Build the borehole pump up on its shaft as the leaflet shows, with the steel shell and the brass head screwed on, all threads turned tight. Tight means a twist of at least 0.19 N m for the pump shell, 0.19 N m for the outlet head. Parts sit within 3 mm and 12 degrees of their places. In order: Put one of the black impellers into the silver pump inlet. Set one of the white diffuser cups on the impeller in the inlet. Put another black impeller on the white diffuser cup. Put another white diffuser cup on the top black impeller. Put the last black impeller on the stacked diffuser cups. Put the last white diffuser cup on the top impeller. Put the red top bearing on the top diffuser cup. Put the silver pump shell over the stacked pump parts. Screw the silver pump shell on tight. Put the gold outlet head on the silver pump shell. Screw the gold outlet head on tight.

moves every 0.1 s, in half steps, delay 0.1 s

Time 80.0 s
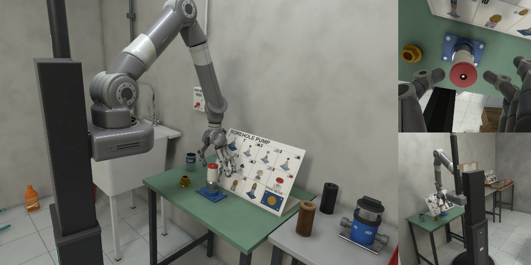C518 R518627528501600497581498441088t500444676i530593677m500555679r470595678e479468513

Rr500494501
Rt500488497i500499500m500510498r500498499
Rr500503498
Rt500499499i500498500m500500499r500502498
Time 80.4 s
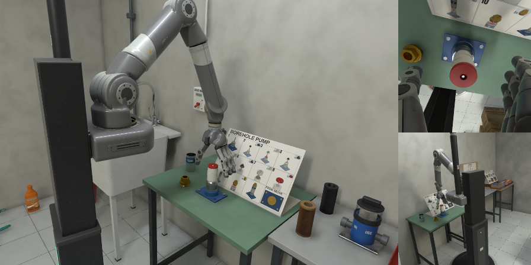C518 R518627528501600497581497441152t500409676i530591678m500588679r470587680e479468513

R498480501502500499500t500510500i500490500m500489500r500493499
R497454504504496498500t500512500i500488500m500489500r500490500
R487436522512488492500t500511499i500489499m500490499r500490499
R473432549522482487500t500508499i500490499m500490499r500490499
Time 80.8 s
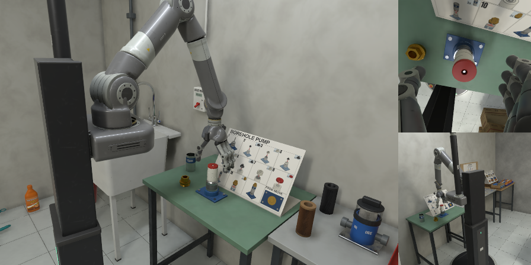C518 R518620529503600500582498443137t500418677i530579679m500579679r470580679e476464511

R467458564527480487500t500507500i500489500m500489500r500490500
R468494565527480487500t500506500i500488500m500488500r500488500
R471514566525480487500t500507500i500488500m500488500r500488500
R473518563526480489500t500507500i500488500m500488500r500489500
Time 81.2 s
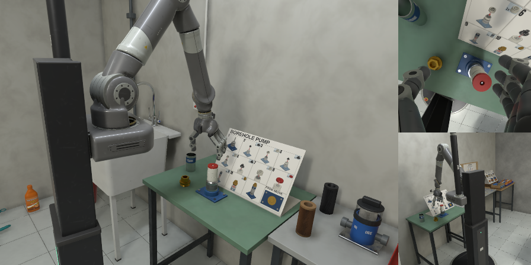C518 R511613544512597520590498456115t500426676i530565678m500565678r470567678e473456500

R472520556527482491500t500508500i500488500m500488500r500488500
R475518553528482493500t500509500i500495500m500495500r500489500e580538460
R473520558529480495500t500510500i500495500m500495500r500495500e580550469
R464528576535478494500t500510499i500496500r500496500
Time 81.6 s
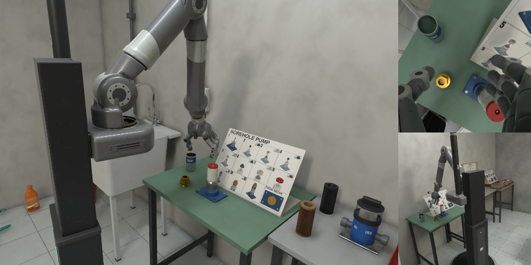C518 R505617557514591540595498470095t500435676i530554678m500553678r470553678e487461493

R460534590539474494500t500511499r500498500
R458534595540474495500t500501500m500498500r500497500e597612489
R458532595537478497500t500501500m500499500r500499500
R462528580526484498500t500502500i500499500m500499500r500499500
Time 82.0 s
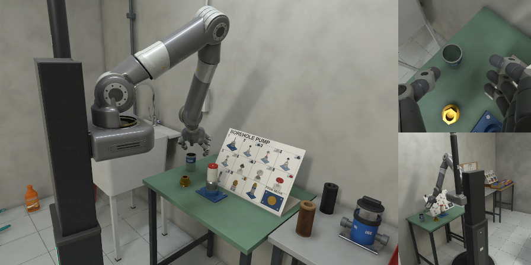C518 R496624577508576564599499488084t500443676i530551678m500551678r470550678e507480491

R471522559516492501500t500509500i500496500m500496500r500497500
R484512530t500501500i500499500m500499500r500499500
R496506509504500500500t500506500i500498500m500498500r500498500
Rt500499500i500502500m500502500r500502500
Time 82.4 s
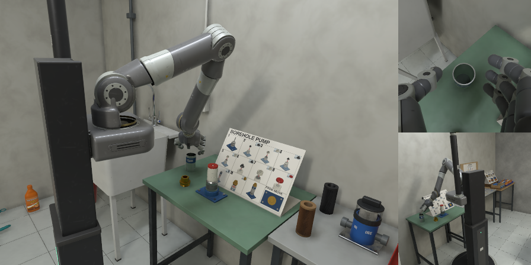C518 R491627588505570572600500493078t500447676i530549678m500549678r470549678e513493495

hold
R502502499496498502500t500501500i500499500m500499500r500499500
R503506505482496500500t500504500i500497500m500497500r500497500
R501512511470494499500t500502500i500498500m500498500r500498500
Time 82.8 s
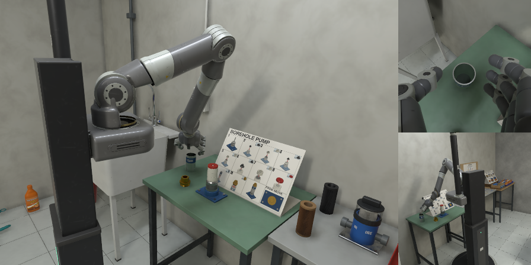C518 R491628587504571570600500494078t500448676i530549678m500549678r470549678e514494495

R498510514466492499500t500505500i500498500m500498500r500498500
R499508512463492498500t500500499i500501500m500501500r500501500
R501506511463494498500t500499500
R499506512465494497500i500501500m500501500
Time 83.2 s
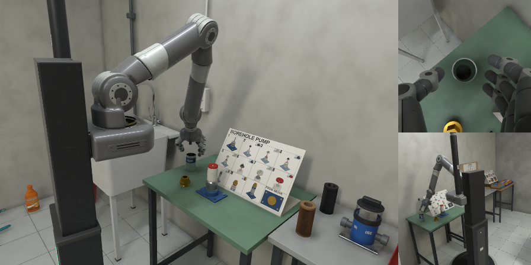C518 R491631589501586550600499500073t500451676i530548678m500548678r470548678e499483509

R499506512467494496500t500499500
R499506512467494496500
R501506511466494495500e409504568
R501508511466494495500e423518561
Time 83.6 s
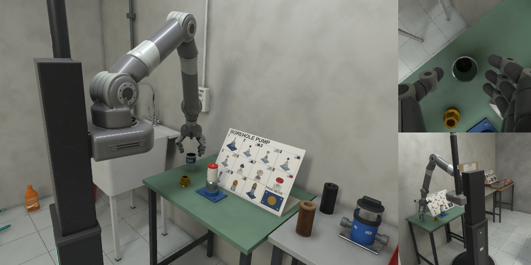C518 R491633591500596528600498505075t500450676i530548678m500548678r470548678e479479525

R500520509466494495500e434534560
R500540509468494494500e445556564
R501552506474496493500e461564556
R499548503487498496500
